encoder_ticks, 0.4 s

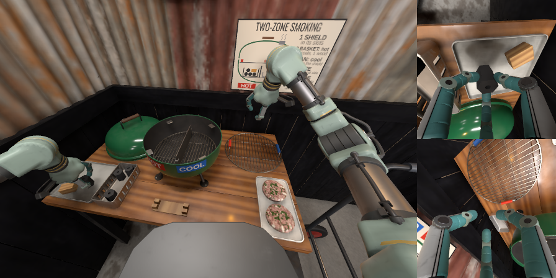R joints 82 26 -47 80 107 -138 -25, 661 -215 265, 42 0 -91, -37 91 -18, 40, tips 0 -28 146, 24 14 146, -24 14 147. L joints 36 78 -38 107 97 -98 -17, 443 519 64, 25 14 -96, -32 94 6, 29, tips 0 23 146, 20 -11 146, -19 -11 146. Torso joints 267. Base. Head 0 40. Camera 111 2 570, 76 0 -65, 0 -100 0
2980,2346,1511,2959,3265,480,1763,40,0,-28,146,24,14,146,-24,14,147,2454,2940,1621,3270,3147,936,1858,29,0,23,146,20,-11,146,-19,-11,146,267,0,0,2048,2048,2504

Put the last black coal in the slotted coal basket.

2980,2346,1512,2958,3265,480,1762,40,0,-28,146,24,14,146,-24,14,147,2584,2918,1588,3339,3265,729,2126,15,0,14,142,7,-4,140,-7,-5,140,267,0,0,2048,2049,2504
